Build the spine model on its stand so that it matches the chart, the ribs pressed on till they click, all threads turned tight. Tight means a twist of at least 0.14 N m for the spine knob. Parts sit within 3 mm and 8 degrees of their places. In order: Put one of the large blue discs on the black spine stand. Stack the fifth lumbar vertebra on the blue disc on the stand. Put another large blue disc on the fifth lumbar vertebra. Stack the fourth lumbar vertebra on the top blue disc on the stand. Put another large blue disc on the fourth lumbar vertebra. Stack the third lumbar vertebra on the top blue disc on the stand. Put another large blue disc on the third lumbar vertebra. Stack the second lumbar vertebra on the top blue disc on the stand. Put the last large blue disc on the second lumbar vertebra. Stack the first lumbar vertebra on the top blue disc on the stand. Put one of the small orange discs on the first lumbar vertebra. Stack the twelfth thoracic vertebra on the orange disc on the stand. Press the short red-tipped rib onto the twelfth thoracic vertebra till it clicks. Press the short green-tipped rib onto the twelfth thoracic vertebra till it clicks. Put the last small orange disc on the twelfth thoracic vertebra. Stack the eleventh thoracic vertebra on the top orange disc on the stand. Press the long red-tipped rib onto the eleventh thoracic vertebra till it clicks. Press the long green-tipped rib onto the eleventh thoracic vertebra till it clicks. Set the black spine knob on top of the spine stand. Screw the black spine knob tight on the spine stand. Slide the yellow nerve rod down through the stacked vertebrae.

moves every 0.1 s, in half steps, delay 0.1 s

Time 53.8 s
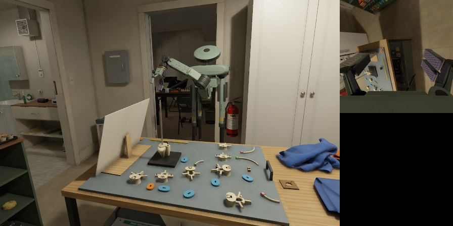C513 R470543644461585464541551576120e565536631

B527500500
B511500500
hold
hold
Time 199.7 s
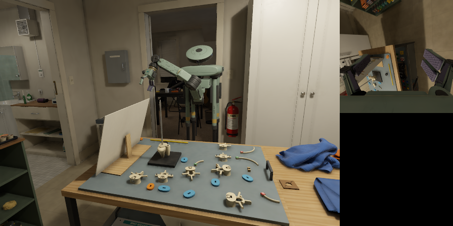C513 R452543636461585464541550576120e546536624

B467500500
B454500500
B446500500
B446500500
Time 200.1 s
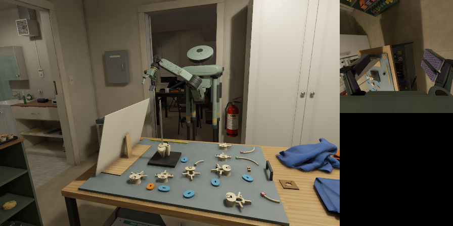C513 R457543650461585465541550576120e552536640

B456500500
B471500500
hold
hold
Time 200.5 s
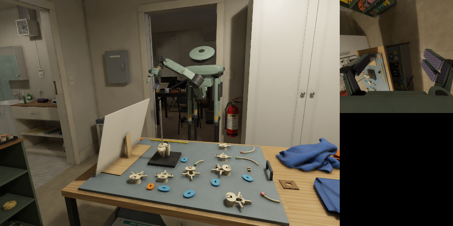C513 R463543666461585464541551576120e557536652

hold
hold
hold
hold
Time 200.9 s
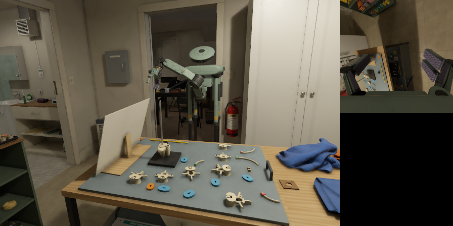C513 R462543664461585464541550576120e556536652

hold
hold
hold
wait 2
B505500500
